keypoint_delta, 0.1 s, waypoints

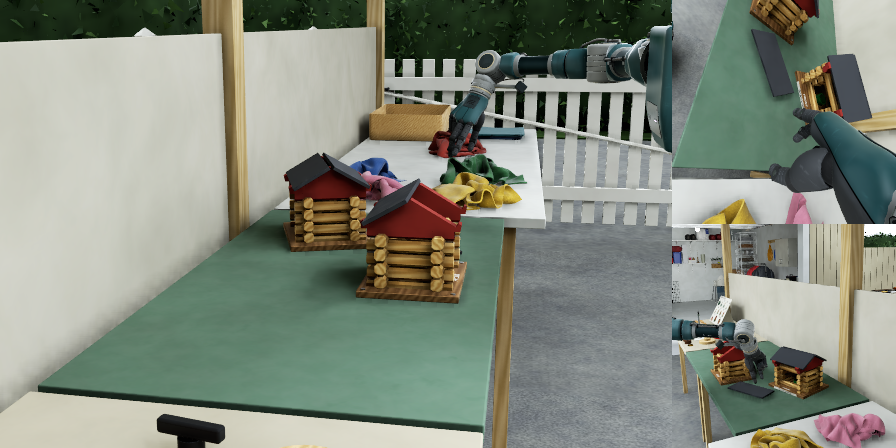R 350 327 2249, -6 97 25, -62 16 -77, 65, tips 19 39 125, 24 133 108, -1 105 128, -10 40 66, -21 39 60. Base. Camera 524, 0 23 97, 100 1 0

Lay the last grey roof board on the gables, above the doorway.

R500496501499501496503499504t500494500i500492505m503491500r500501500l500500499 B500499500
